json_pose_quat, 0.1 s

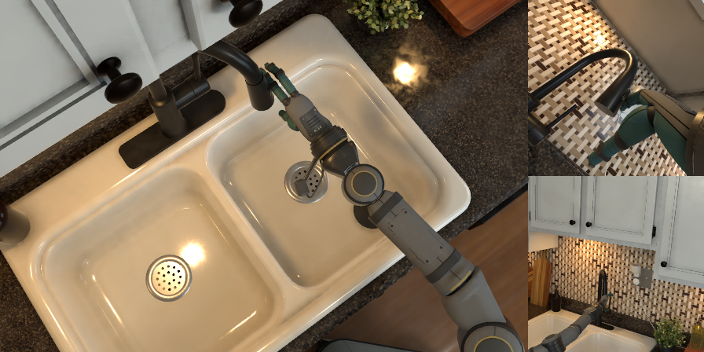R 471 -593 1177, 62 -58 -53, 39 -36 85, 81, tips 13 -10 103, 17 89 104, 3 90 105. Camera 426 -213 2038, 4 -26 -96, -99 -17 0
{"arm": {"position": [0.471, -0.593, 1.177], "rotation": [0.445, 0.803, 0.347, 0.191], "gripper": 0.081, "thumb": [0.013, -0.010, 0.103], "index": [0.017, 0.089, 0.104], "middle": [0.003, 0.090, 0.105]}}

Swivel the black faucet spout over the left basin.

{"arm": {"position": [0.478, -0.565, 1.177], "rotation": [0.446, 0.804, 0.344, 0.189], "index": [0.018, 0.089, 0.104]}}
